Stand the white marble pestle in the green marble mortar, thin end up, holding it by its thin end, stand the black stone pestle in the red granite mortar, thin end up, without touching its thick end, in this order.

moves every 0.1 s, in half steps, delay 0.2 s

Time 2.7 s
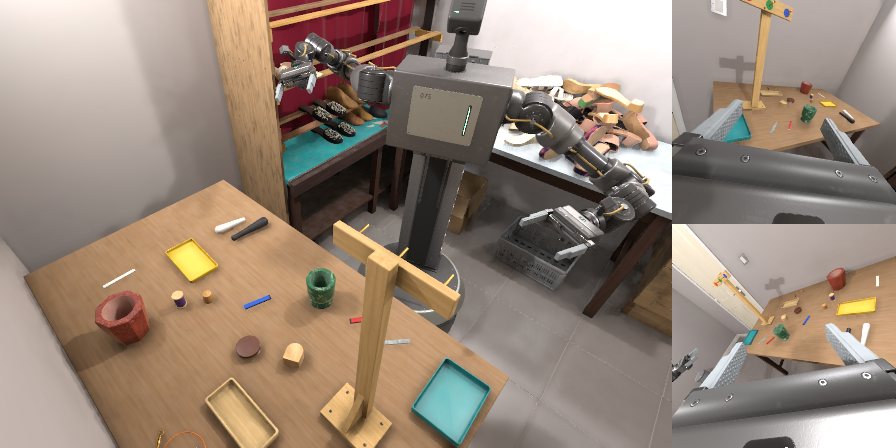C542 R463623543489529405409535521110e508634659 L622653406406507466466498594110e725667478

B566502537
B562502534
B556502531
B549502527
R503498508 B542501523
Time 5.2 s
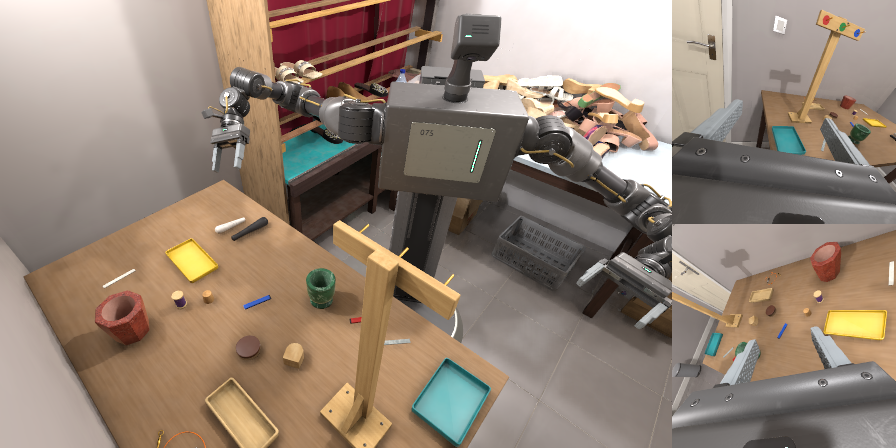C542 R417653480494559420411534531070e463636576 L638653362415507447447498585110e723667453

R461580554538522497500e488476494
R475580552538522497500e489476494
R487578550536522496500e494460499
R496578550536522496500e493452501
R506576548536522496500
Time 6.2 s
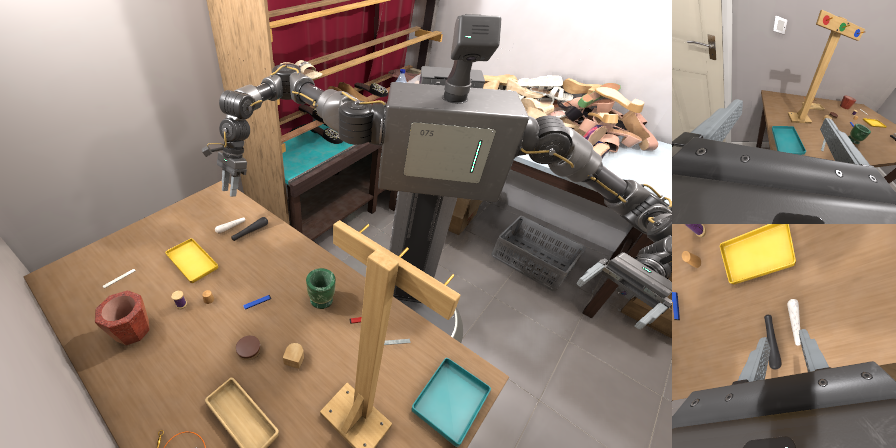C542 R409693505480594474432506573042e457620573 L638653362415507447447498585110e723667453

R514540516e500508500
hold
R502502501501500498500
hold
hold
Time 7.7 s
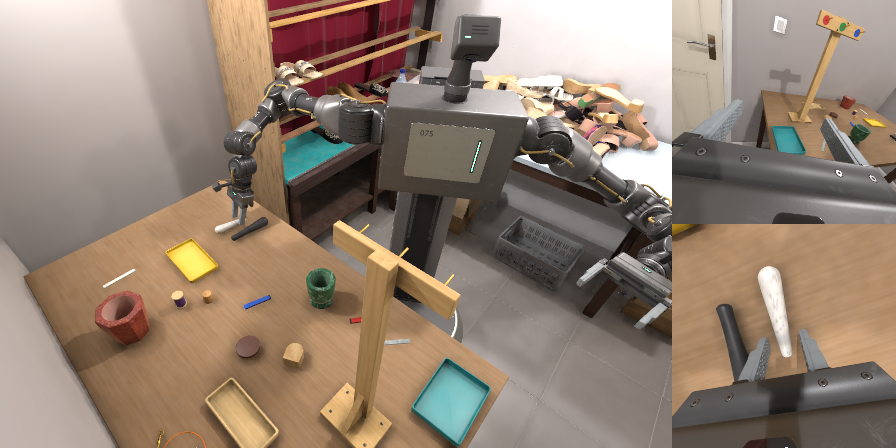C542 R409726508480597483436500577042e452633568 L638653362415507447447498585110e723667453

hold
R502498501500500500460
R502500501500500500460
R500500500500500500460
R500500500500500500470
hold
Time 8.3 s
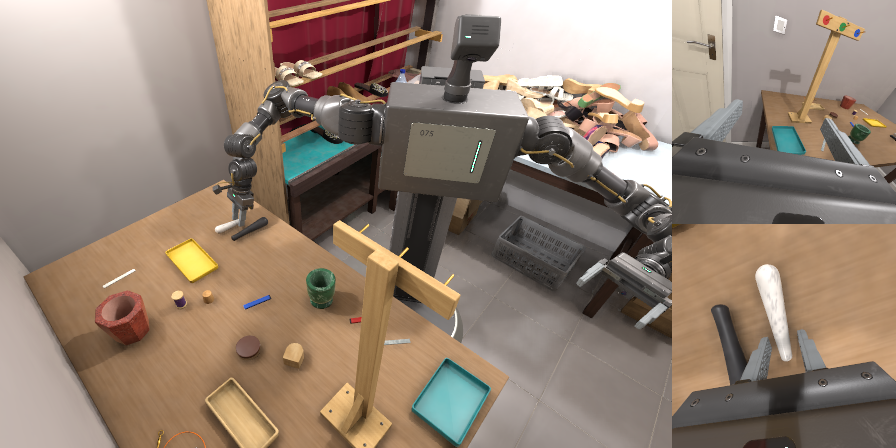C542 R409728508480596483436500577031e452634567 L638653362415507447447498585110e723667453

hold
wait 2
R500492500505500494500
R500486500512500486500e466480471
R498478499518500478500e447474450
R498476499523500474500e438468436
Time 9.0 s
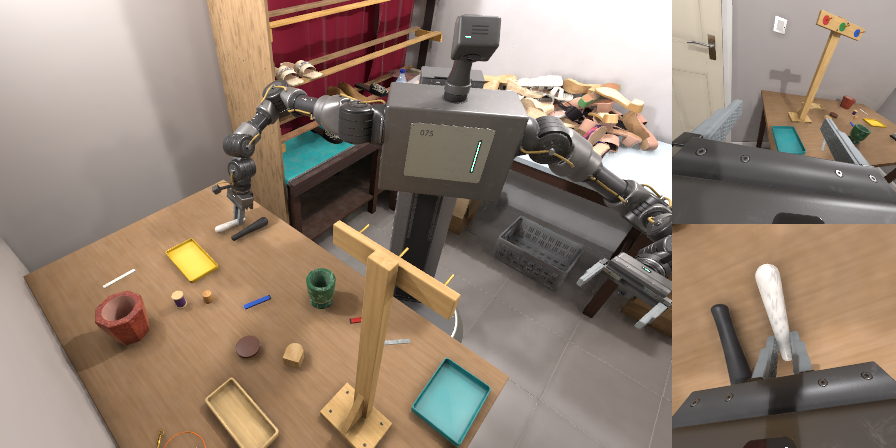C542 R409727508482597485436500577019e451633567 L638653363415507447447498585110e723667453

R499472497525500470500
R497472496526500468500e433458413 Le500502500
R496472495527500469500e435458405
R494472495527502469500e439464401
R497468489525508470500e451476404
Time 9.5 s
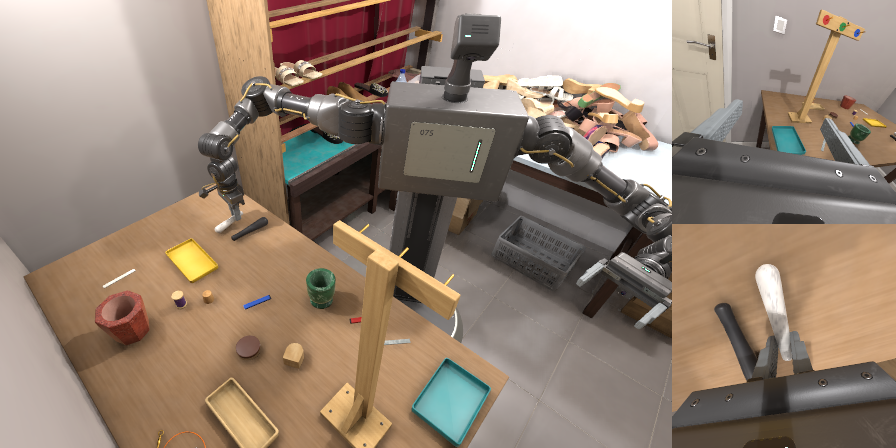C542 R409721508506600505436501577019e436625551 L638653362415507447447498585110e723667453

R501462485521514473500e463484415
R510456480516518479500e475482435 Le500498500
R517450477511518483500e485468451
R521446477509518487500e490456459
R532440465509520487500e493450462
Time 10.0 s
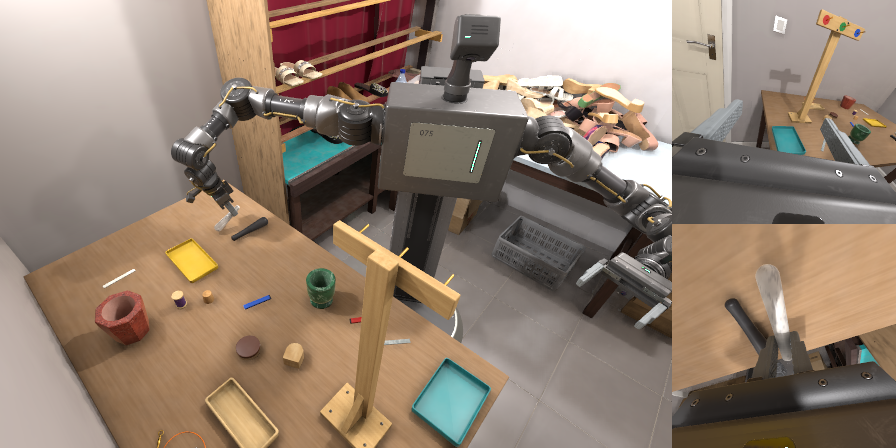C542 R409712505530593520444501583019e425619530 L637653362415507447447498585110e723667453

R548434451507522486500e497446467
R562432438507524486500e500452475
R571436429506526485500e500460478
R576444424506528485500e500472482
R577450421504528484500e500476482
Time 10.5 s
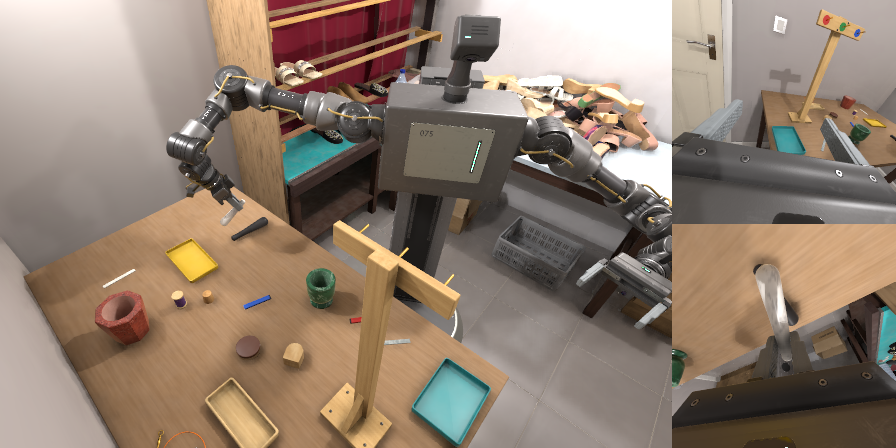C542 R420697493544588519460500592019e424607521 L638653362415507447447498585110e723667453

R577456421504528484500e501474480
R579460417502528483500e501478485
R582464416502528483500e501484489
R583466415500530482500e502488492
R583470415500530482500e498506499
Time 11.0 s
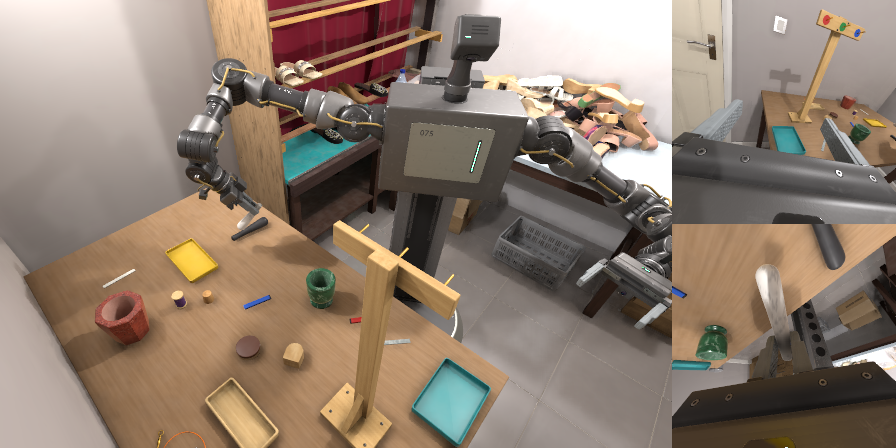C542 R439686473558581511483500598019e424600517 L638653362415507447447498585110e723667453

R584472413499530481500
R584476413497530480500
R584478413497532480500
R585480411496532482500
R585482411496532482500
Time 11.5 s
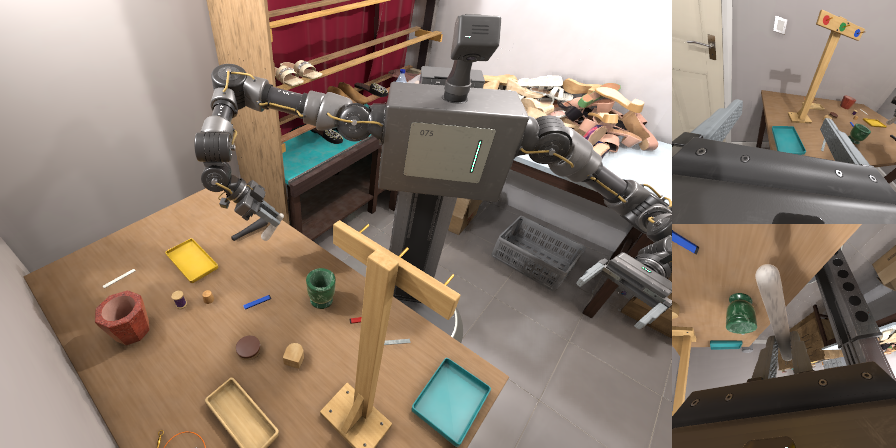C542 R460679453571570495507500600019e423604516 L638653362415507447447498585110e723667453

R585486411494532481500
R585490411492534480500
R584494413491532482500
R585498416492532485500
R574506428493526487500
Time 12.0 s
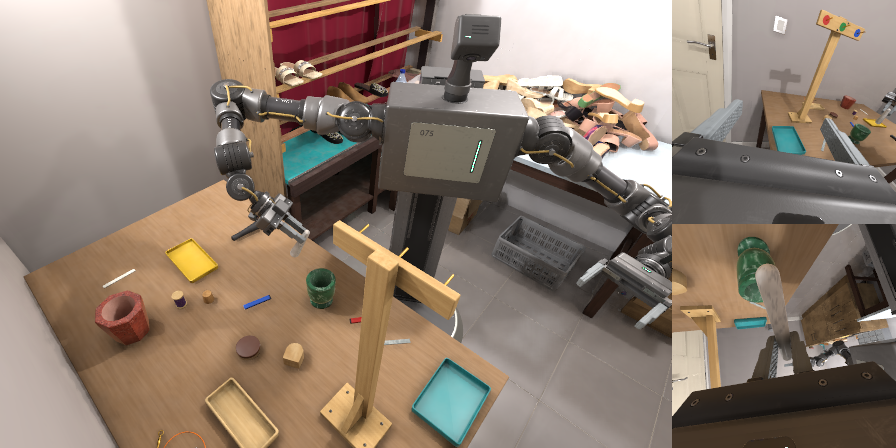C542 R481676431577558473533500594019e421614513 L638653362415507447447498585110e723667453

R556516446494518490500
R531516467
R512508486496504498500
hold
hold
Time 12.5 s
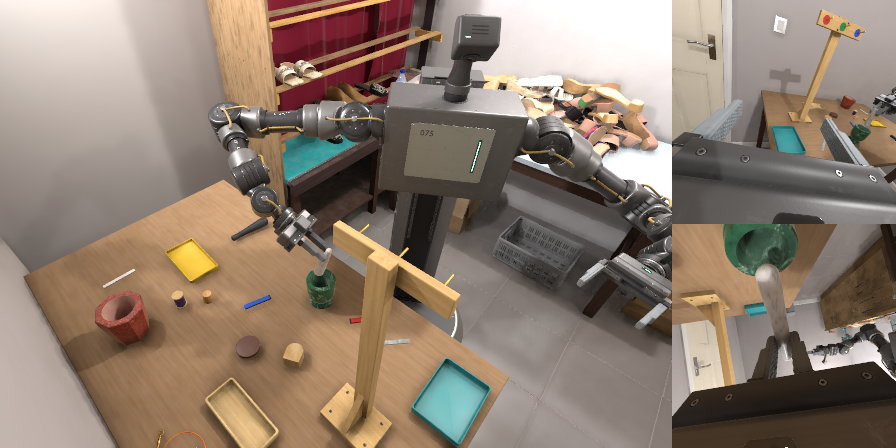C542 R495679418576551460547500588019e420627505 L638653362415507447447498585110e723667453

hold
R501516498
R501532498
R502550501
R500558500
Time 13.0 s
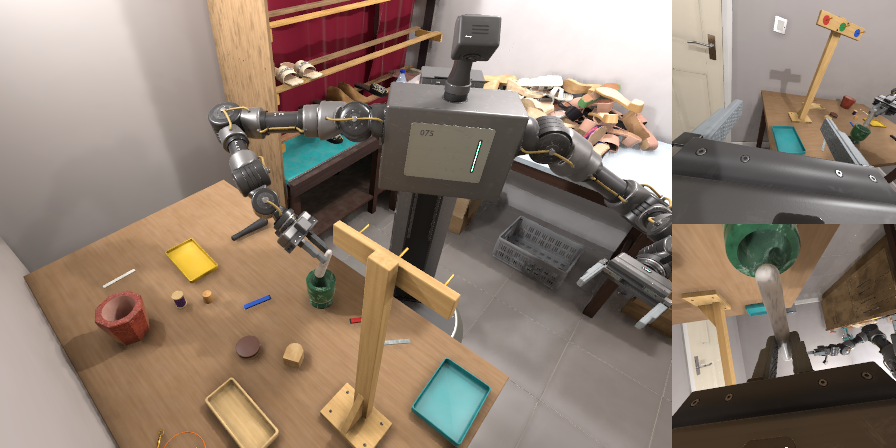C542 R495681418576550459547500588019e420627504 L638653362415507447447498585110e723667453

R502562501501500503500
R500562500
R502554501
R500546500
R500532500
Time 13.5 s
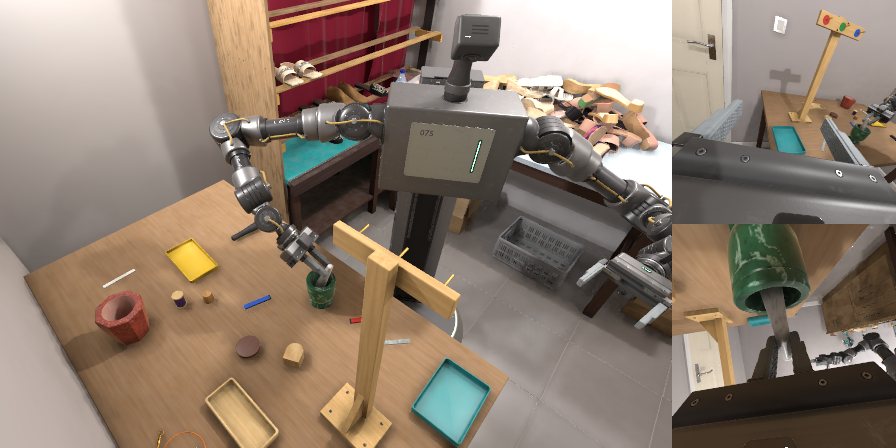C542 R495695418576551459547501588019e420634502 L638653362415507447447498585110e723667453

R499522502
R499512502
R500504500
hold
hold
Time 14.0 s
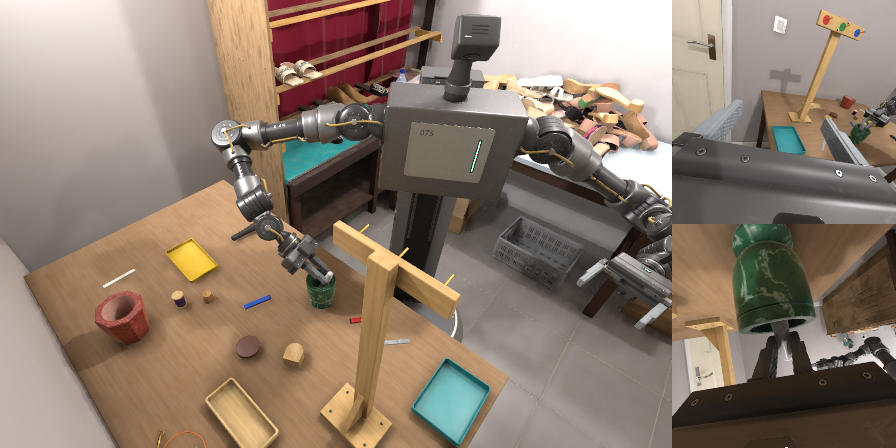C542 R495701418576551459547501588019e421639500 L638653362415507447447498585110e723667453

hold
R500500500 B500500500
hold
hold
hold
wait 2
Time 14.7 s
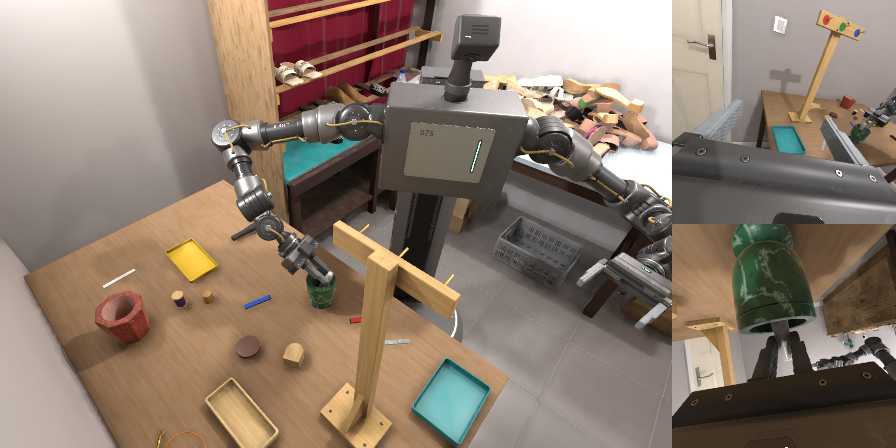C542 R496701418575551459547501588019e421639500 L638653362415507447447498585110e723667453

hold
hold
R500500500500500500523
hold
R498502499
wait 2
R499498502
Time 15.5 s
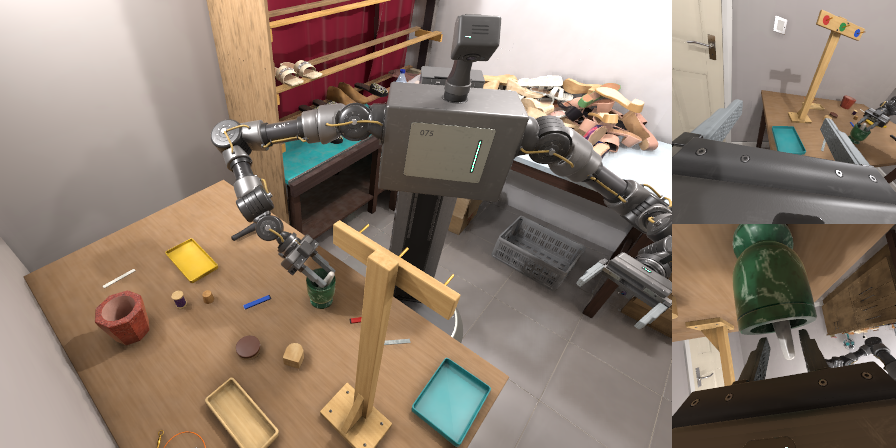C542 R495701418575551459547501588042e421639500 L638653362415507447447498585110e723667453

hold
hold
hold
R482484500
R464466499
R441448505
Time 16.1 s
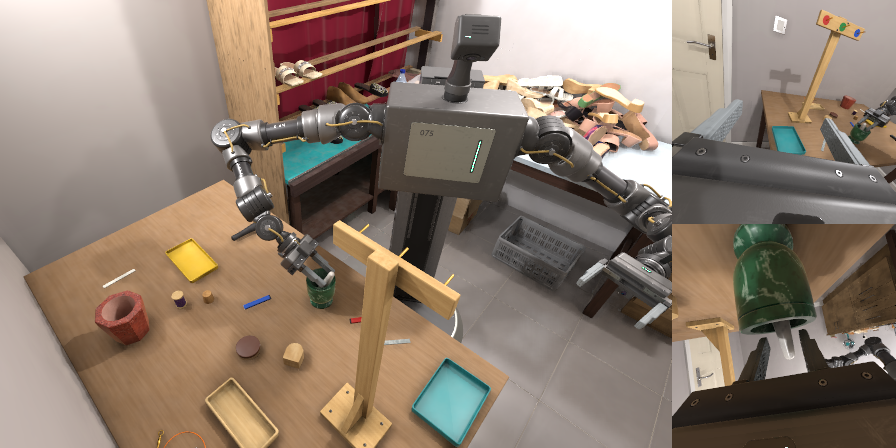C542 R495701418575551459547501588042e421638500 L638653362415507447447498585110e723667453

R428438517
R420434533499492506500
R425440549498484512500
R435452556499478520500
R447466558499474524500
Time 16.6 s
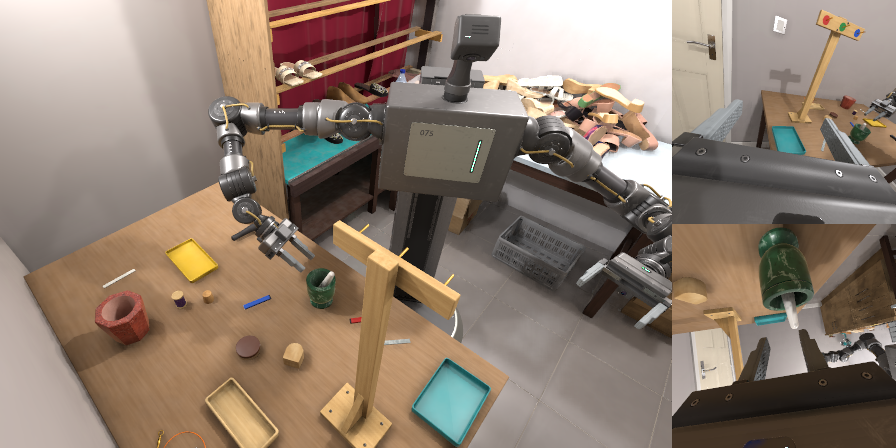C542 R479688422575553461545502589042e420624507 L638653362415507447447498585110e723667453

R454476557497470528500
R455484560497468528500
R455488565497468528500
R453492568497468528500
R452496570497470528500
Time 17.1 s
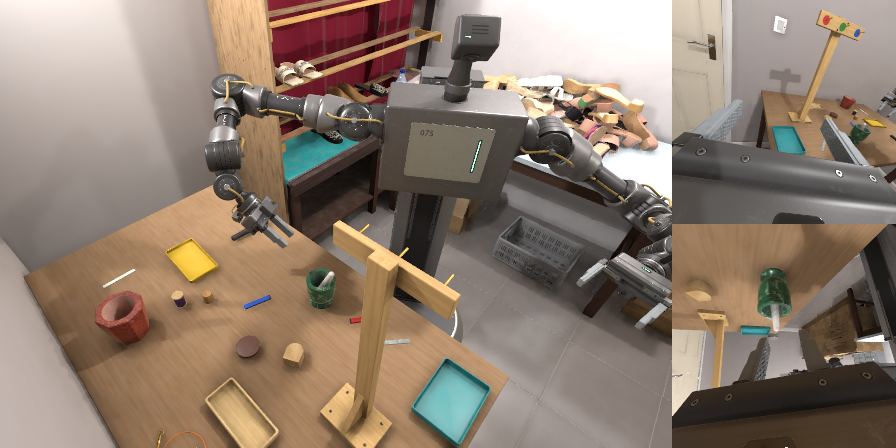C542 R466680437569568476522512597042e422610515 L638653362415507447447498585110e723667453

R449502568499470529500
R444506568499468529500
R442510567499468529500
R438514567497470528500
R436516566497470528500
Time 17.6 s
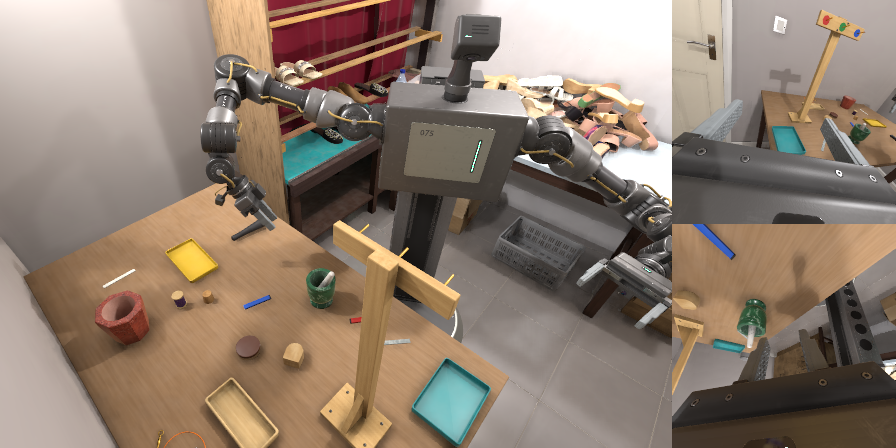C542 R453680453555583491493516598042e425598519 L638653362415507447447498585110e723667453

R433520564497470528500
R433526564499470529500
R432530561499472529500
R433532560499472529500
R435536559497470528500
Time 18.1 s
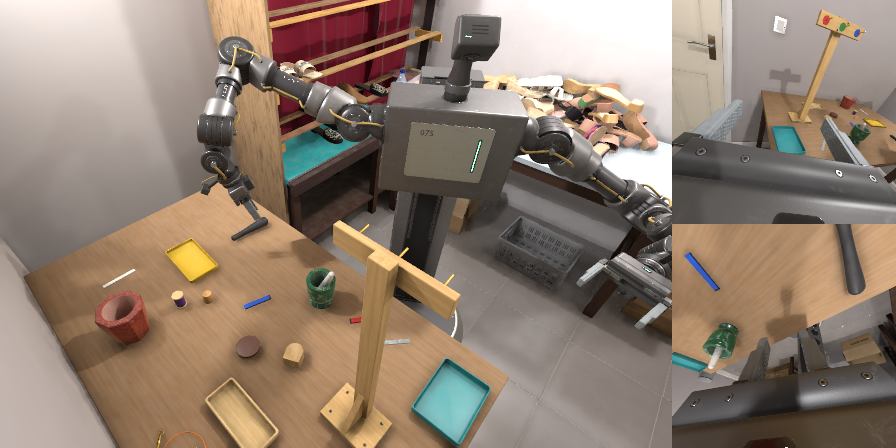C542 R437685469536593500464514592042e429588521 L638653362415507447447498585110e723667453

R437542555497470528500
R437552555497472528500
R440558554498474526500
R448560547499480520500
R464556535500488513500
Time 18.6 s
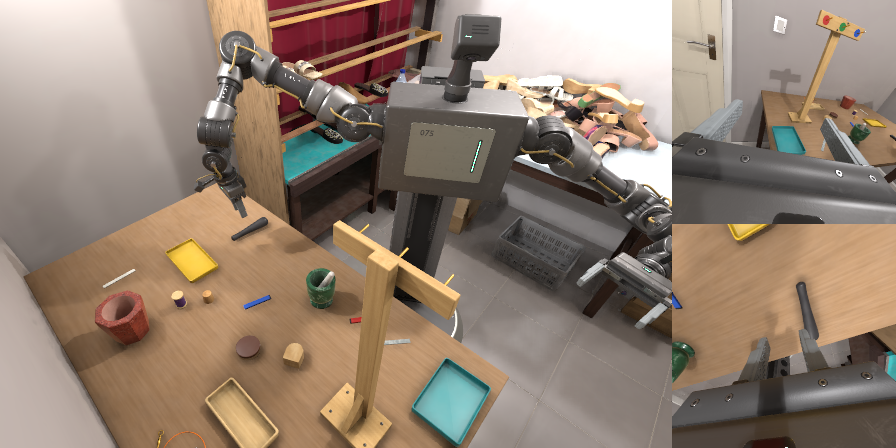C542 R421696484513599504440505580042e431584523 L638653362415507447447498585110e723667453

R481536519
R492516507
hold
hold
hold
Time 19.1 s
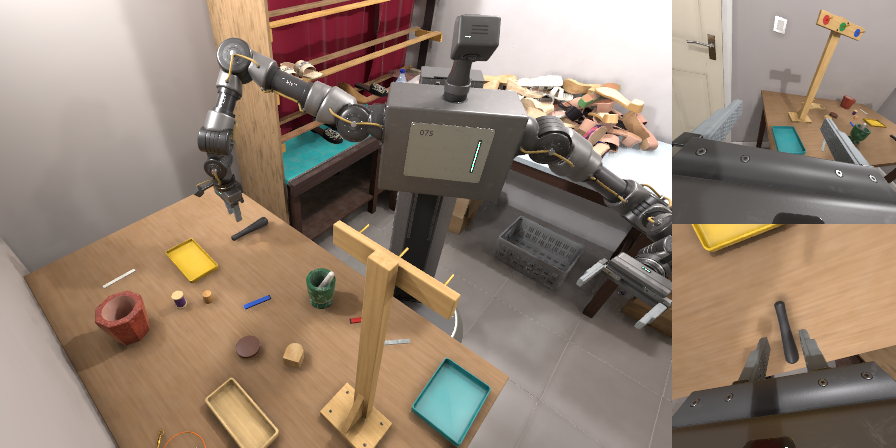C542 R414705490505600504434500575042e429588524 L638653362415507447447498585110e723667453

R503518499
R503540499
R504564500
R501574503
R504576502
R504570502
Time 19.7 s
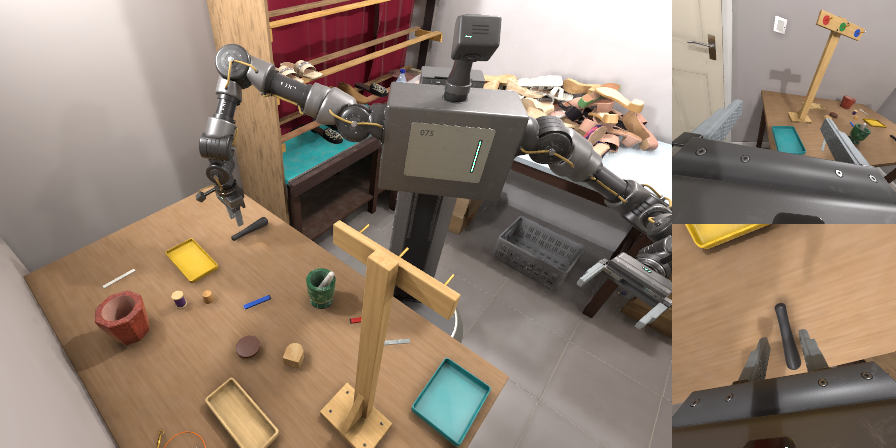C542 R415712490505600504434500575042e427593522 L638653362415507447447498585110e723667453

R502554501
R502538501
R502518501
R500506500
hold
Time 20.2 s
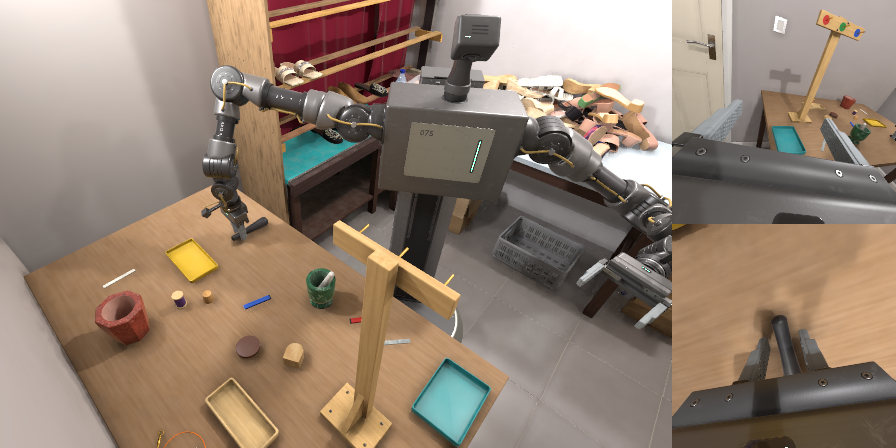C542 R415727490505600504434500575042e423605518 L638653362415507447447498585110e723667453

R500500500500500500460
R500500500500500500460
R500500500500500500460
R500500500500500500467
hold
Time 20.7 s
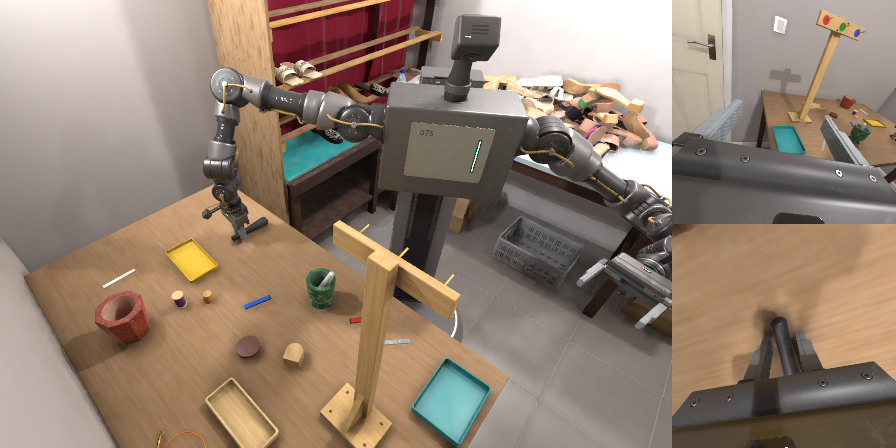C542 R415728490505600504434500575026e423605518 L638653362415507447447498585110e723667453

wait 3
R500490500492500507500
R500480500485500515500
R500470500479500523500
R502464501476500528500e522454536
R504458502473500531500
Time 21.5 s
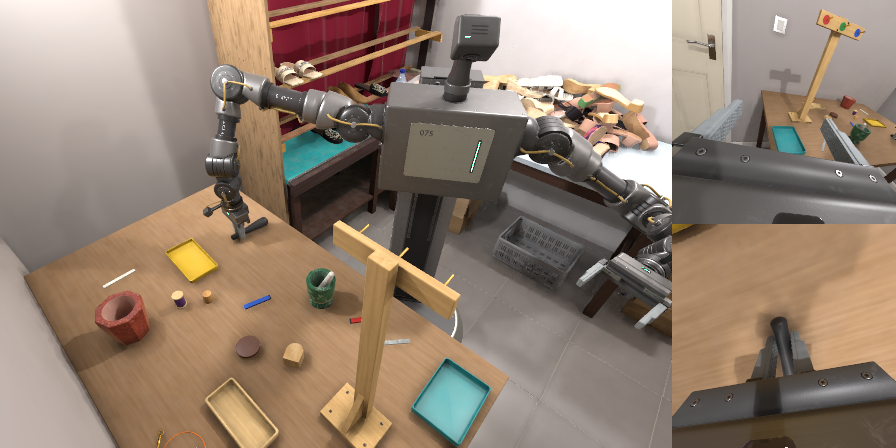C542 R415727490500600499434500575020e424602519 L637653362415507447447498585110e723667453

R503452499473498531500
R498430490474496527500
R491406475478494525500
R478398455481494519500
R466404435484494517500
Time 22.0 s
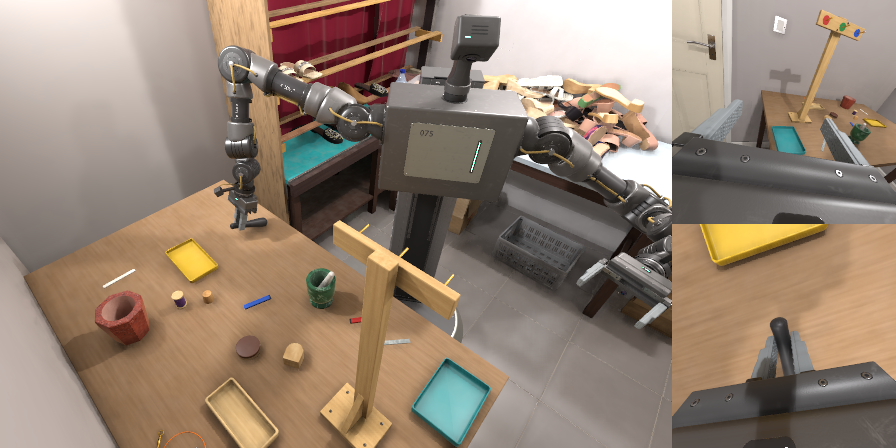C542 R415715489475594478433500574020e430591529 L638653362415507447447498585110e723667453

R456418421486492513500
R449428412485492515500
R444434408484492514500
R444440405484492514500
R444444401483494516500
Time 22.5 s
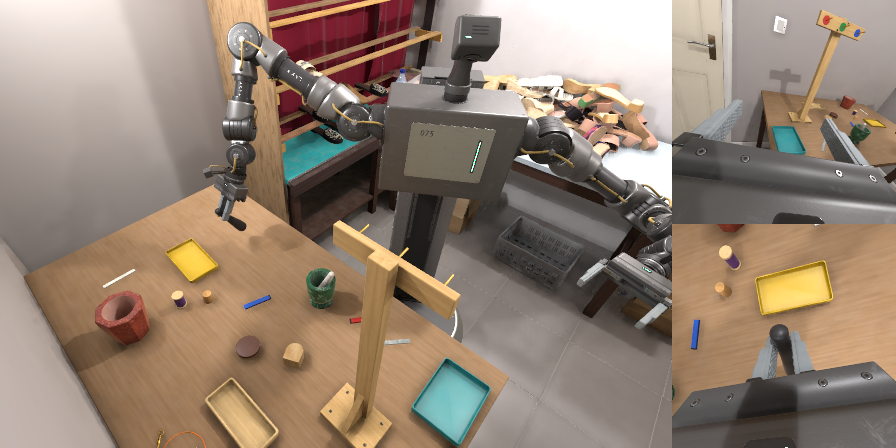C542 R406693473463586463429500570020e437579532 L638653362415507447447498585110e723667453

R444450401483494516500
R442454400483492516500
R439458401483492516500
R440462399483492516500
R438464398481492515500
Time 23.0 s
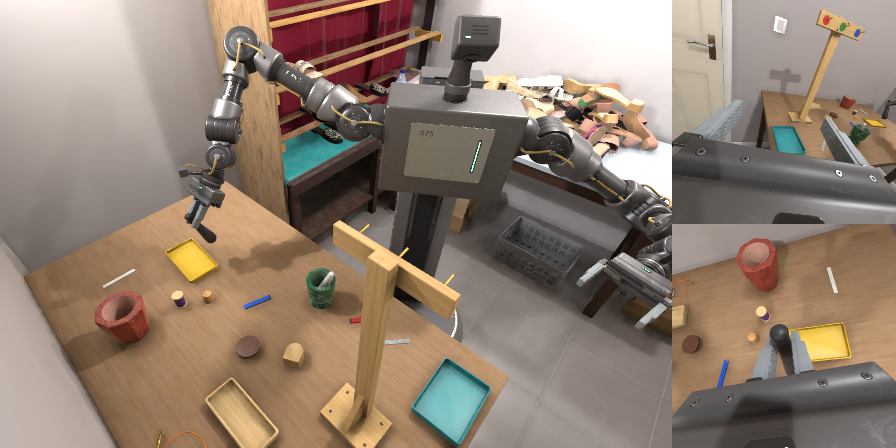C542 R392680449456574449425500566020e433583528 L638653362415507447447498585110e723667453

R438468398481492515500
R438472398481494515500
R439476396481494515500
R437478395481492515500
R435480396481492515500
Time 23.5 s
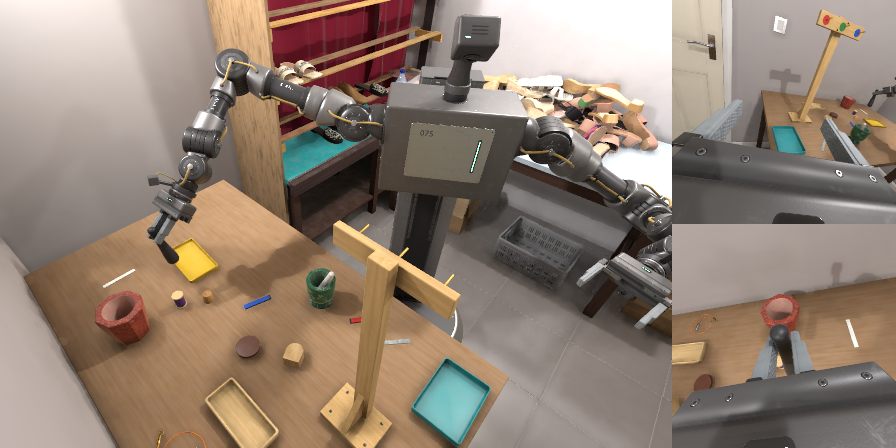C542 R377672424451559436420500561020e426597520 L638653362415507447447498585110e723667453

R436484399479492514500
R437490400480492512500
R440498403483492511500
R451510420486496509500
R467516442489498508500
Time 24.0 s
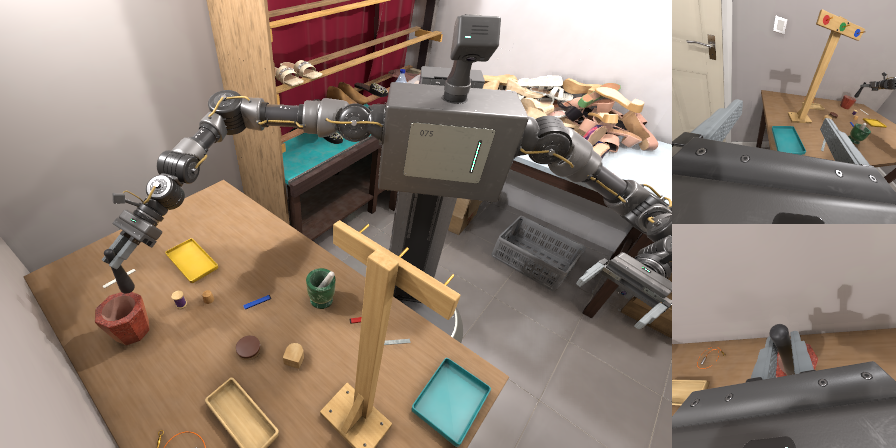C542 R361668398450542424416500555020e420623507 L638653362415507447447498585110e723667453

R484512469
hold
R500498500
hold
hold
